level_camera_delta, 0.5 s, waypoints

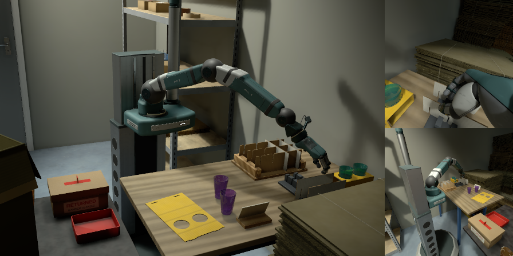R 521 633 1360, 43 88 20, 41 1 -91, 20, tips 15 29 124, 21 64 125, 4 64 125. Base. Camera 760, 1 34 94, 100 -4 0

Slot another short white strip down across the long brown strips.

R501542495500500500501t500500500m500500500 B500500500
